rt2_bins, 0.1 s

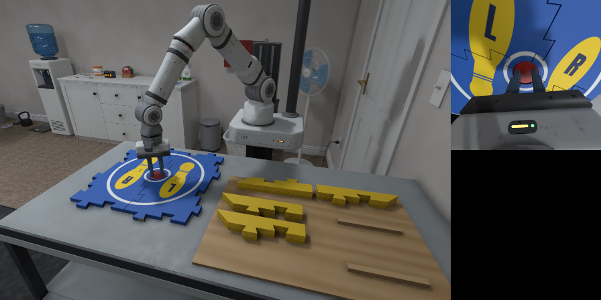R 528 -296 26, 0 0 -100, 49 -87 0, 23. Base. Camera 1198 147 502, -86 -24 -45, -27 96 0

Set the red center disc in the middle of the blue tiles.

0 128 128 129 128 128 128 200 128 128 128
